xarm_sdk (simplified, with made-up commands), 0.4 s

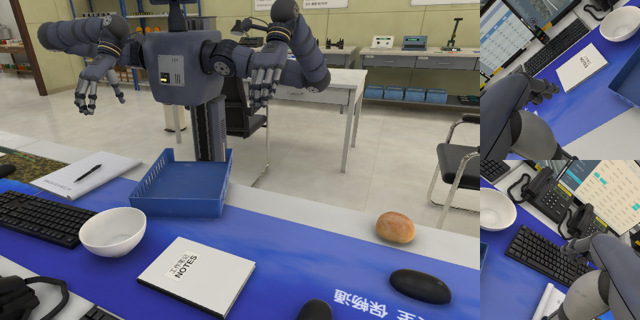R 503 65 286, 0 0 -100, 100 0 0, 96, tips 15 -12 123, 21 106 124, 4 106 125, -13 107 122, -28 104 102. L 365 489 311, 0 0 -100, -100 0 0, 96, tips 15 12 123, 21 -106 124, 4 -106 125, -13 -107 122, -28 -104 102. Camera 1090 787 510, -80 -41 -44, -44 90 -3
right.set_servo_cartesian([503.4, 65.3, 286.2, -180.0, 0.0, 89.9])
right.set_gripper_position(850)
right.move_thumb(14.9, -12.0, 123.1)
right.move_index(21.1, 105.6, 124.2)
right.move_middle(3.9, 106.3, 125.3)
right.move_ring(-12.6, 106.7, 121.6)
right.move_little(-28.2, 104.3, 102.2)
left.set_servo_cartesian([365.2, 489.5, 310.9, 180.0, 0.0, -90.1])
left.set_gripper_position(850)
left.move_thumb(15.0, 11.9, 123.1)
left.move_index(21.1, -105.6, 124.2)
left.move_middle(4.0, -106.2, 125.3)
left.move_ring(-12.6, -106.9, 121.5)
left.move_little(-28.2, -104.3, 102.2)

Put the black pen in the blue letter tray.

right.set_gripper_position(751)
right.move_index(17.1, 105.6, 124.3)
right.move_middle(3.9, 61.9, 110.3)
right.move_ring(-12.6, 64.7, 115.6)
right.move_little(-26.2, 80.3, 109.2)
